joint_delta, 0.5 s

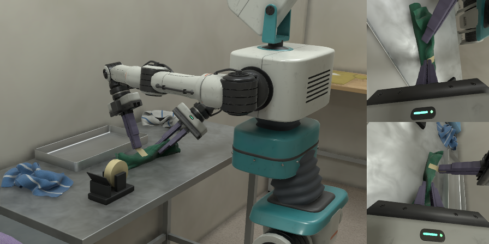R joints 84 42 -111 120 -150 32 7, 467 0 859, 45 62 -64, 81 1 59, 14. L joints 87 -7 -100 22 -74 110 -70, 507 75 882, -45 9 -89, -87 16 46, 2. Torso joints 336. Base. Camera -536 1354 1446, 53 -80 -28, -82 -57 3

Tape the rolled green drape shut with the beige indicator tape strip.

R500500500500499500500496 L505562508628500448561499 B500500500
